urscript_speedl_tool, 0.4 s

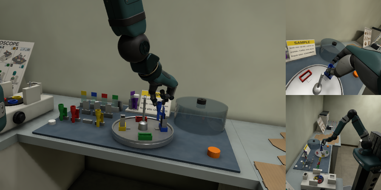R 67 190 635, -7 91 40, 94 -8 34, 4, tips 15 33 124, 16 61 126, 7 44 69. Base. Camera 313, 2 26 97, 100 -7 0

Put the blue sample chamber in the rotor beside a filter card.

speedl(in_tool([-0.020, -0.002, 0.041, 0.00, 0.00, 0.00]), a=5)
rq_move(255)
set_thumb([0.000, 0.000, 0.000])
set_index([0.000, 0.000, 0.000])
set_middle([0.000, 0.000, 0.000])
set_base([0.000, 0.000, 0.000])
